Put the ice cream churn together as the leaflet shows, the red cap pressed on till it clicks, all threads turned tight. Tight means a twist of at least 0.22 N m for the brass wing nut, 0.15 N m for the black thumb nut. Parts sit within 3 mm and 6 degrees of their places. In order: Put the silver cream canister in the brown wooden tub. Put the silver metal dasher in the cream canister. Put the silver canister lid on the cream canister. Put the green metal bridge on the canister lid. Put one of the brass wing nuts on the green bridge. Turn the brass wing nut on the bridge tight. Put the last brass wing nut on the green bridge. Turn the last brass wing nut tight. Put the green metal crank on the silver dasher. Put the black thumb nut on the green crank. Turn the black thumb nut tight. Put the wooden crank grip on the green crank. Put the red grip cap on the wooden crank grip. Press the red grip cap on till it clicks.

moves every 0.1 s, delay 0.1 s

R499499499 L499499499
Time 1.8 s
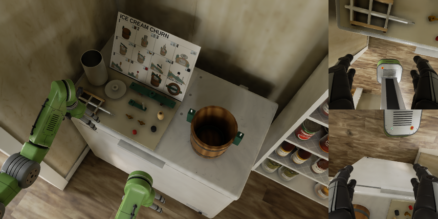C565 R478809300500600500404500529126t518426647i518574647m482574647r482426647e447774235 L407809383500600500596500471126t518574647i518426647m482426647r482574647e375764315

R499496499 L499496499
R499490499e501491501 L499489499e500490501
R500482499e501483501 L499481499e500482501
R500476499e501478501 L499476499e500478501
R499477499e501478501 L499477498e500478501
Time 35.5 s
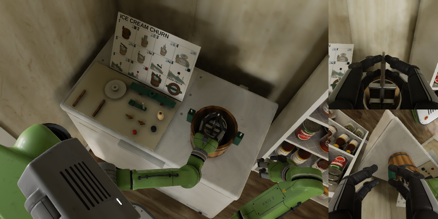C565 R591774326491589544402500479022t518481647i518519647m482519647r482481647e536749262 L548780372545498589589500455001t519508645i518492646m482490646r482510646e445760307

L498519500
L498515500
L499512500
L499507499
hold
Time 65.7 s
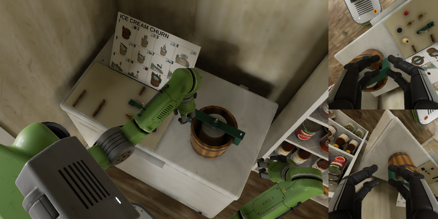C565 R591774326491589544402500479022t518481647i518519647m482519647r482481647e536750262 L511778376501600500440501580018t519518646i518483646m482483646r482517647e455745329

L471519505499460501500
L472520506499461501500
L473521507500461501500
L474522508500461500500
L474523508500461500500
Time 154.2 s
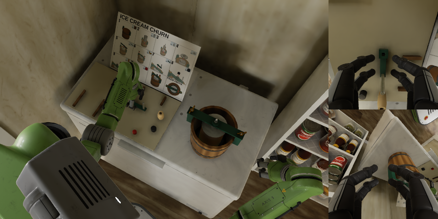C565 R591774326491589544402500479022t518481647i518519647m482519647r482481647e536748261 L461829417500600500546500589036t519526646i518474647m482474647r482526647e438763343

hold
L499507500
L499515500
L499518500
L499514500
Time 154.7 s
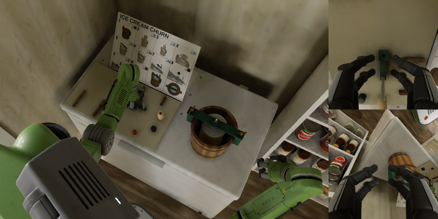C565 R591774326491589544402500479022t518481647i518519647m482519647r482481647e536748261 L461834417500600500546500589036t519526646i518474647m482474647r482526647e438763343

L499508499
hold
hold
Lt500498500i500503500m500503500r500497500
Lt500496500i500505500m500505500r500495500
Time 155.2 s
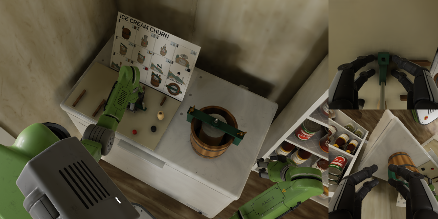C565 R591774326491589544402500479022t518481647i518519647m482519647r482481647e536748261 L461837417500600500546500589036t519526646i518474647m482474647r482526647e438764344

hold
Lt500496500i500505500m500505500r500495500
Lt500496500i500505500m500505500r500495500
Lt500496500i500505500m500505500r500495500
Lt500496500i500505500m500505500r500495500
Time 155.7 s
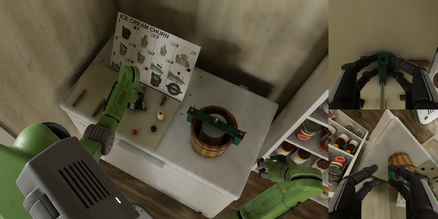C565 R591774326491589544402500479022t518481647i518519647m482519647r482481647e536748261 L461837417500600500546500589024t519520646i518481647m482481647r482519647e438764344

Lt500501500i500501500m500505500r500495500
Lm500505500r500495500
Lt500494498i500509497m500508497r500492497
Lt500480492i500528487m500526487r500474487
Lt500469484i500542474m500540473r500460473
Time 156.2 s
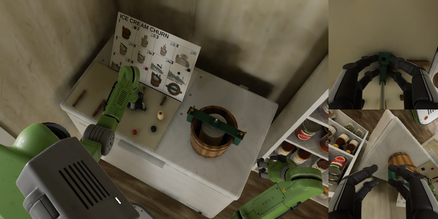C565 R591774326491589544402500479022t518481647i518519647m482519647r482481647e536748261 L461837417500600500546500589020t519519646i518483647m482485647r482515647e438764344

Lt499467482i500545469m500544468r500456468
Lm500543469r500457469
Lr500457470
Lt500469482m500543470
hold
L500497499
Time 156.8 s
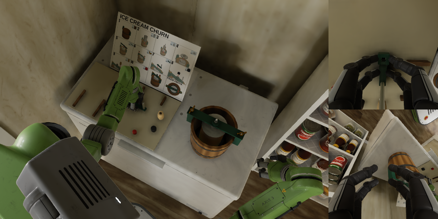C565 R591774326491589544402500479022t518481647i518519647m482519647r482481647e536748261 L461837417500600500546500589017t518517645i518484646m482486646r482513645e438765343

Re501499501 L500486499e501500500
L502473499e502496500
L509462499e505491503
L517455499
L525454499
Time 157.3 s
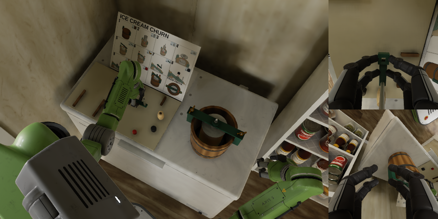C565 R591774326491589544402500479022t518481647i518519647m482519647r482481647e535747261 L464825417500600500546499589017t519517645i518484646m482486646r482513645e439763343

L531456498
L535459497
L537462495
L538464494
L540465492
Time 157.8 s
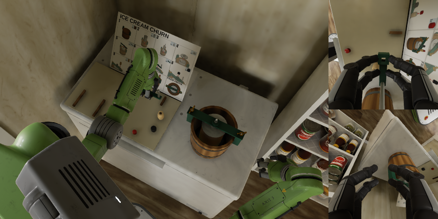C565 R591774326491589544402500479022t518481647i518519647m482519647r482481647e535747261 L482803416500600500546500589017t519517645i518484646m482486646r482513645e446754347

L541467490500499500500
L542469488
L542471486
L542473484499500500500i500545469r500458471
L542475482
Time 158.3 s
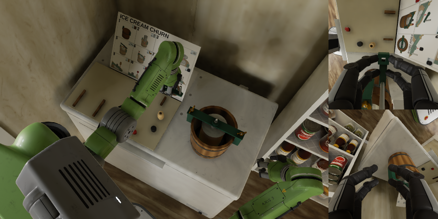C565 R591774326491589544402500479022t518481647i518519647m482519647r482481647e535748261 L507786410499600500545500589017t519517645i518484646m482486646r482513645e461742350

L543476480
L542478477
L541480474
L540482471
L539485469
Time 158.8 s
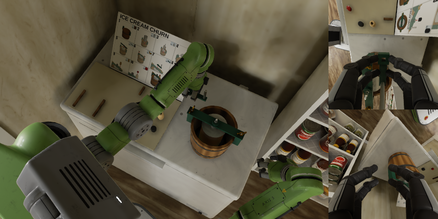C565 R591774326491589544402500479022t518481647i518519647m482519647r482481647e535748261 L528776399499600500545501589017t519517645i518484646m482486646r482513645e472734349

L537488466500499499500
L535491463
L532495460
L528501460
L520507466
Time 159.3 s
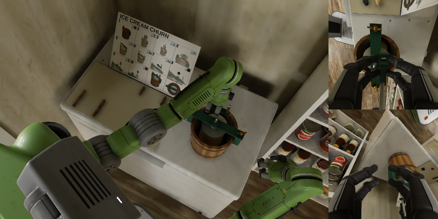C565 R591774326491589544402500479022t518481647i518519647m482519647r482481647e535748261 L548772380499600500545500590017t519517645i518484646m482486646r482513645e483730342

L512510475
L504507486
hold
hold
hold
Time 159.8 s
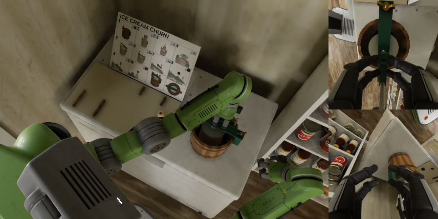C565 R591774326491589545402500479022t518481647i518519647m482519647r482481647e535748261 L553775371500600500545500590017t519517645i518484646m482486646r482513645e487733336

hold
hold
hold
L497498500
hold
hold
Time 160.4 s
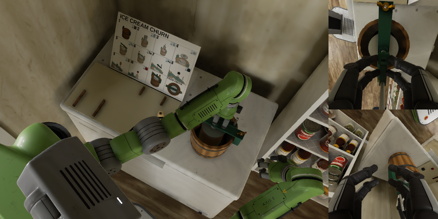C565 R591774326491589545402500479022t518481647i518519647m482519647r482481647e535748261 L553775371500600500545500590017t519517645i518484646m482486646r482513645e486733337

hold
Li499545468m499542471r499459472
L498503499
L498510499500501500500
L498513499
L499511499
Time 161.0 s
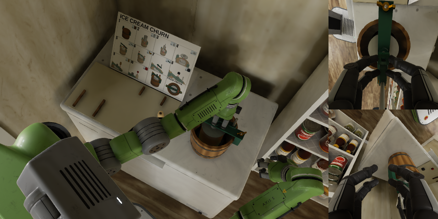C565 R591774326491589545402500479022t518481647i518519647m482519647r482481647e535748261 L553778371500600500545500589017t519517645i518484646m482486646r482513645e486735336

L498510500500500500500
L498510500
L498507500
hold
hold
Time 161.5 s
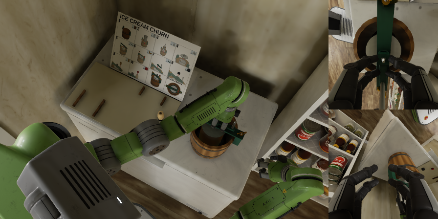C565 R591774326491589545402500479022t518481647i518519647m482519647r482481647e535748261 L553783371499600500545501589017t519517645i518484646m482486646r482513645e486738336

L498500500t500475487i499537478m499534480r499467481
Lt500491497i500514495m500513495r500488495
Lt500501500i500500501m500500501r500500501
Lt500501500i500499500m500499500r500501500
Lt500502500i500499500m500499500r500501500
Lt500502500i500499499m500499499r500501499
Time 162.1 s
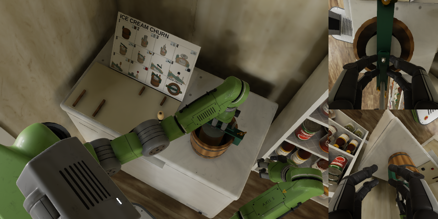C565 R591774326491589545402500479022t518481647i518519647m482519647r482481647e535748261 L553783371499600500545501589021t519519646i518482647m482484647r482516647e486738336

Lt500506500i500494499m500493499r500507499
Lt500507501i500492500m500489500r500511500
L498499499r500509500
Lt500501501i500496501m500495501r500505501
L498497499i500499500
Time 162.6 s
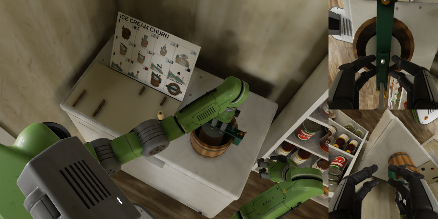C565 R591774326491589544402500479022t518481647i518519647m482519647r482481647e535748261 L553784371499600500545501589035t519526646i518475646m482475646r482524646e486738336

L498485500t500499500
L495473500500499500500t500497500i500503500m500503500r500498500
L483467499500495500500t500494500i500508500m500506500r500495500
L467468498500489500500i500510500r500495500
L455477499500478500500t500495500i500505500m500506500r500495500
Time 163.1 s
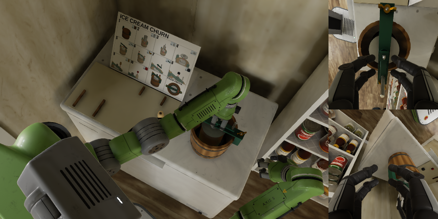C565 R591774326491589545402500479022t518481647i518519647m482519647r482481647e535747261 L550775371500600500543500590031t519523647i518476647m482476647r482524647e485734336

L449488500499468501500t500495500i500504500m500506500r500495500
L450499502499463501500r500495500
L454506504499462501500t500496498i500506498m500505498r500495498
L459512504499462501500t500491496i500514495m500513495r500487495
L463515504499462501500t500501500i500500501m500501500r500499500
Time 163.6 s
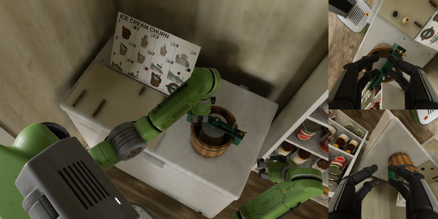C565 R591774326491589545402500479022t518481647i518519647m482519647r482481647e535747261 L526769371501600500489500599016t519516646i518484646m482484647r482517646e466735332

Re501501501 L467518505500462501500t500503502i500496502m500497502e476507493
L469520506500461501500
L471522505500462501500m500497501
L473524505500462501500i500499500m500499500
L475526506500462501500e487520496
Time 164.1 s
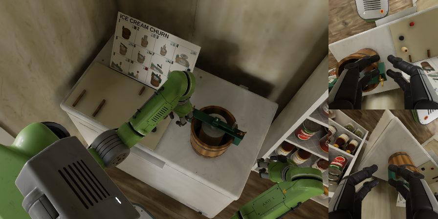C565 R591774326491589545402500479022t518481647i518519647m482519647r482481647e536748261 L510779374501600500427501568016t519516647i518484647m482484647r482515646e453743327

L476527506500462501500e486514495
L478528507500463500500e486512494
L479529507500463500500
L479531507500462500500
L480534507500462500500
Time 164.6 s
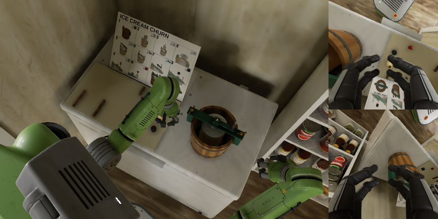C565 R591774326491589544402500479022t518481647i518519647m482519647r482481647e536748261 L498794378500600500400500506016t519516647i518484647m482484647r482516646e446752325

L480539508500462500500
L481542509501463500500e491523497
L482545509501468500500
L484546509500475500500
L489540507500485500500
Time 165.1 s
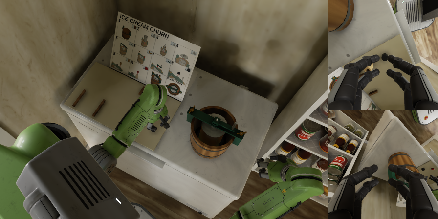C565 R591774326491589544402500479022t518481647i518519647m482519647r482481647e536749261 L488815382500600500418500443016t519516647i518484647m482484647r482516646e440766323

L492531505
L496517502
hold
hold
hold
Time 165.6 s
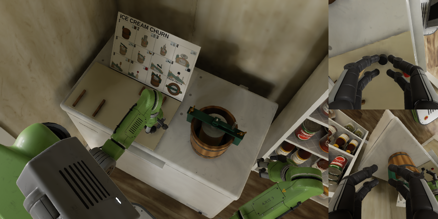C565 R591774326491589544402500479022t518481647i518519647m482519647r482481647e536748261 L484829385500600499426500432016t519516647i518484647m482484647r482516646e439771323

hold
hold
L500500500
hold
hold
hold
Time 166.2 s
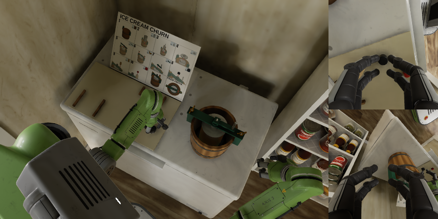C565 R591774326491589544402500479022t518481647i518519647m482519647r482481647e536748261 L485829385500600500426500433016t519516647i518484647m482484647r482516646e439771323

L499506499501504500500
L499512499501507500500
L500517499500507500500
L500517500500505500500
L499511499
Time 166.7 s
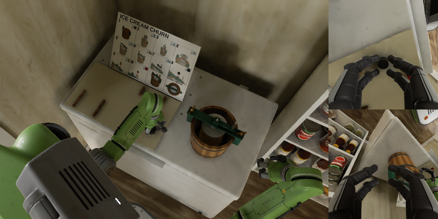C565 R591774326491589544402500479022t518481647i518519647m482519647r482481647e536748261 L485836385499600500420500440016t519516647i518484647m482484647r482516646e439773322

hold
hold
Lt500496500i500503500m500503500r500498501
Lt500494500i500505500m500505500r500496501
Lt500494500i500505500m500505500r500495500
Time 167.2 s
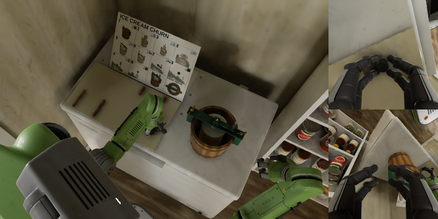C565 R591774326491589544402500479022t518481647i518519647m482519647r482481647e536748261 L485837385500600500420500440013t519515647i518485647m482485647r482515647e439773322

Lt500494500i500505500m500505500r500494500
Lt500494500i500505500m500505500r500494500
Lt500494500i500505500m500505500r500494500
Li500506500m500506500r500494500
Lt500497498i500504498m500504498r500495497
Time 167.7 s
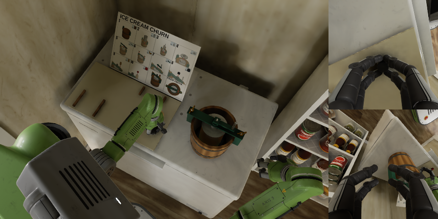C565 R591774326491589544402500479022t518481647i518519647m482519647r482481647e536748261 L485837385500600500420500440000t519506647i518491647m482492647r482508647e439773322

Lt500494496i500509495m500508495r500492495
Lt500493496i500510495m500509495r500490495
Lt500492497m500510496r500490496
L500498500i500510496
L500487499
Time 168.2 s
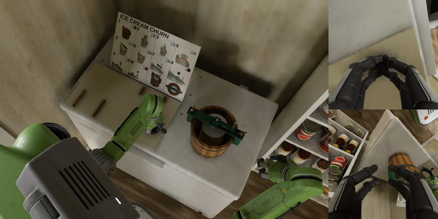C565 R591774326491589544402500479022t518481647i518519647m482519647r482481647e536748261 L485837385500600500420500440000t519505646i518493646m482494646r482506646e439773322

L501473498
L504461495500499500500
R499499500500499500500 L508453492500497500500
R497499505501495500500 L514450490500495500500
R495498512501490501500 L518450488499494500500
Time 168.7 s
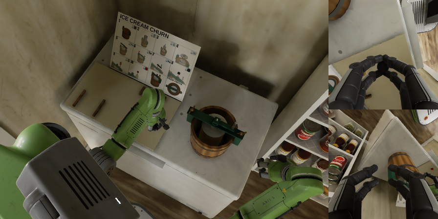C565 R591774326490589544402500478022t518481647i518519647m482519647r482481647e536748261 L487819383500600501422501437000t519504647i518493647m482494646r482506646e440769322

R493498519501486501500 L521452488499494500500
R492498523502483501500 L524454488499493500500
R491498525503481501500 L528456489499492500500
R491497525503481501500 L531458489500492500500
R491497524502481501500 L534460489500492500500
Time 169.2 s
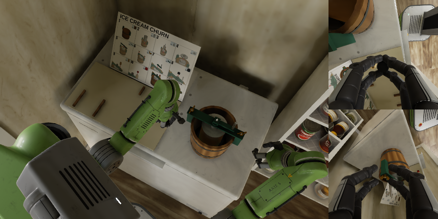C565 R587773338475587542413499450022t518481647i518519647m482519647r482481647e541743268 L501794377500600501431500428000t519504647i518493647m482494646r482506646e447758325

R491497524502481502500 L537462490499492500500
R490497524503481502500 L540466491499493500500
R490498525503482501500 L543470493500493500500
R486499526503483501500 L546476495500493499500
R482500527502484501500 L548480496500494499500
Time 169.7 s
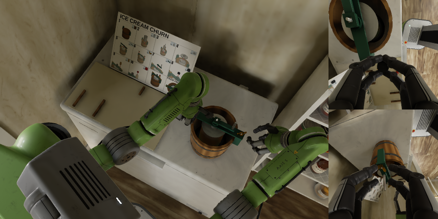C565 R580772353457584533438499421022t518481647i518519647m482519647r482481647e549732282 L525775372499600500442500418000t519504647i518493647m482494646r482506646e466740332

R476503523501490500500 L549487498500495499500
R474505516 L548495500
R482504507 L538504500501498499500
R493500501501500500500 L525509500
L512508500500500498500
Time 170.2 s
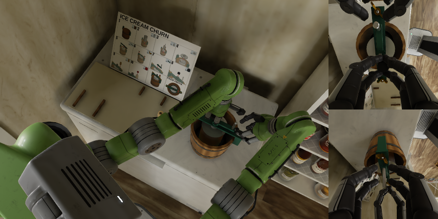C565 R572774360455584529445500416022t518481647i518519647m482519647r482481647e546733287 L547773372498600500447499415000t519504647i518493647m482494646r482506646e483736336

hold
Le495479499
R497499500
hold
hold
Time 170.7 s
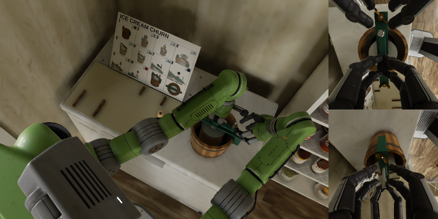C565 R572774360454584530446500416022t518481647i518519647m482519647r482481647e546733287 L549775373500600500447500415000t519504647i518493647m482494646r482506646e485738337

L498500499
R499500500 L497500499
L497500500
hold
hold
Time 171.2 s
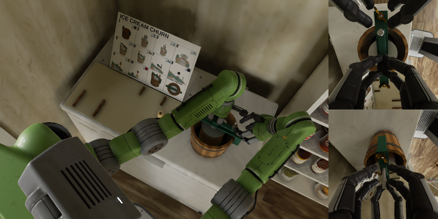C565 R572775360454584530446500416022t518481647i518519647m482519647r482481647e546733287 L549775373500600500447500415000t519504647i518493647m482494646r482506646e485738337

hold
R495500501 L499502499
R490501503 L499506499
R488502504 L499508499
R489502504t500503500i500497500m500497500r500503500 L498507499
R493501503t500503499i500495498m500495498r500505498 L498504499501500500500
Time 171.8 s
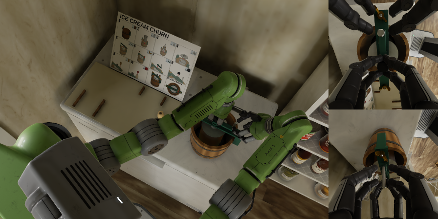C565 R568775362454584530446500416022t518481647i518519647m482519647r482481647e544735287 L549778373500600500447500415000t519504647i518493647m482494646r482506646e485741337

R498499503t500514495i500479492m500479492r500521492 L498501499
Rt500501500i500498500m500498500r500502500
Rt500510496i500486494m500486494r500514494
R499499499t500515492i500480488m500475486r500525486
Rr500525486
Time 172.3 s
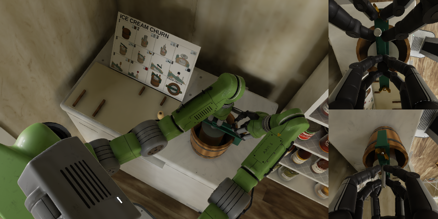C565 R568775363454584530446500416003t518489645i518508644m482511645r482489645e544734288 L549779373500600501447501415000t519504647i518493647m482494646r482506646e484741337

Rt500493504i500510505m500505503r500494503
Rt500492504i500511506m500507504r500492504
Ri500511505m500512505r500487505 Lt499494497
L499499498i500509497m500508497r500492497
Rm500501500r500499500 Lt499495498i500508497m500506497r500493497
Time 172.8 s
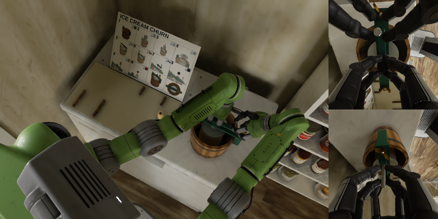C565 R568775363454584530446500416010t518486646i518512646m482514647r482486647e544734288 L549779373500600501447501415000t519504647i518493647m482494646r482506646e484741337

Rm500498499r500502499
Rt500501500i500499500 Li500509496m500508497r500492497
Ri500499500 Li500508496m500507497r500493497
Rr500501500 L499499499500514500500
Rm500499500 L499499500500537501500
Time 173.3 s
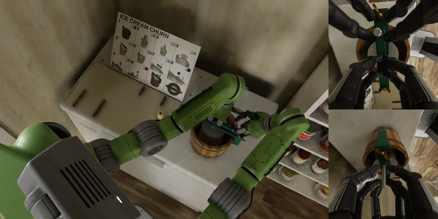C565 R568775363454584530446500416012t518486647i518514647m482515647r482485646e544734288 L549779373500600501447501415000t519504647i518493647m482494646r482506647e485741337

L499499500499554501500
L499499500499560500500i500509497r500492497
L498499500500561500500t500494497i500510496m500507497r500492496
L498499499500561500500t500493497i500511496m500507497r500492496
L499499499500561500500i500512495m500508497r500492496
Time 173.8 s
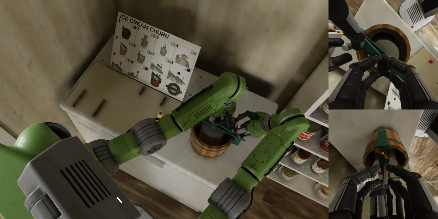C565 R568775363454584530446500416012t518486647i518514647m482515647r482486647e544734288 L549779373499600500400499490000t519504647i518492647m482496645r482504646e484737336

L499498499500560500500
L498498499500560500500
L498499499500561500500
Rm500498499 L498499500500561500500
L498499500500560500500t499493497r500491496
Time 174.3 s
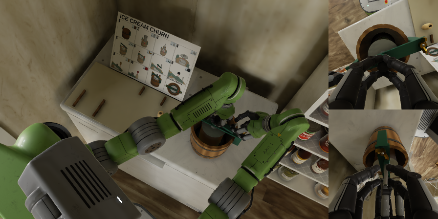C565 R568775363454584530446500416012t518486647i518514647m482515647r482486647e544734288 L549779373500600501458499591000t519502646i518495646m482497646r482504646e482731336

L498498499500560500500
L498498499500561500500
L498499499500561500500e502494501
L498499500500561500500e501498502
L498499500500561500500e502500502
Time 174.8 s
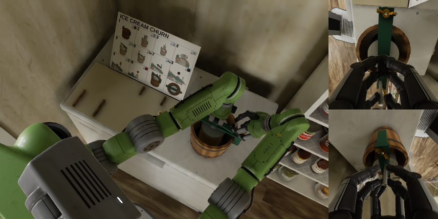C565 R568775363454584530446500416012t518486647i518514647m482514646r482486647e544734288 L549779373500600500554500584000t519502646i518495646m482497646r482504646e482728335

L498499499500561500500t499497498i500507497m500505497r500493497e502499502
L498499499500560500500t499495497i500509496m500508496r500491496e502499502
L499499499500560500500e502499502
L499499499500561500500e502500502
Rm500499500 L498499499500561500500e501500502
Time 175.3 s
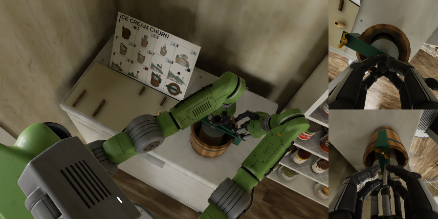C565 R568775363454584530446500416012t518486647i518514647m482514646r482486647e544734288 L549779373500600500599500489000t519502645i518495646m482497645r482504646e482728335

L498499499500561500500t499496498i500508496m500506497r500492496e501500502
L499499500500561500500t499504500i500500498m500498499r500500498e502499502
L499499499500548500500t499511501i500492500m500490501r500508500
L498498499500524500500t499514501i500489501m500487502r500512501
Lt499513501i500489501m500486502r500512501
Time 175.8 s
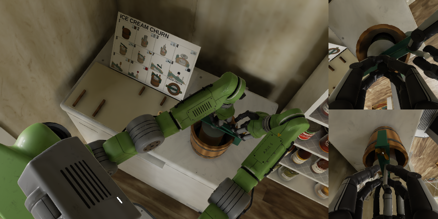C565 R568775363454584530446500416012t518486647i518514647m482514647r482486647e544734288 L549780373499600501540501408000t519505645i518493645m482496645r482506645e482727335

Lm500490501r500507501
Rm500501500 L498500500500486500500t500502500i500497500m500497500r500502500
L498500500500463500500i500500501
L499500499500446500500i500501500m500502500
L499499499500440499500t500499500
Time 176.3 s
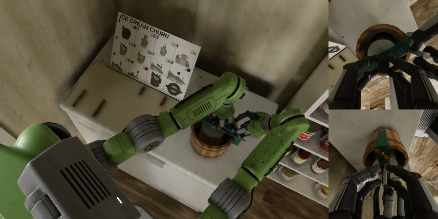C565 R568775363454584530446500416012t518486647i518514647m482514647r482486647e544734288 L549779373499600500556501417018t518517646i518483647m482482647r482516646e482728336

Rm500499500 L498499499501439499500
L498499500501439500500
L499499499500440500500
L499499499500440500500
L498500500500440500500
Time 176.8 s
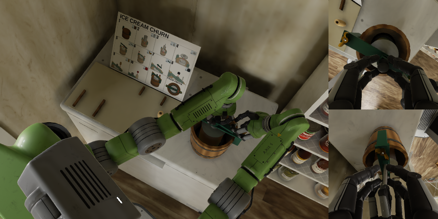C565 R568775363454584530446500416012t518486647i518514647m482514647r482486647e544734288 L549779373500600501599500514016t518516646i518484646m482484647r482516646e483734336

L498499500500440500500
L498499500500439500500
L498499499501439500500
L498500499501440500500e503504501
L499499499500440499500e502500501
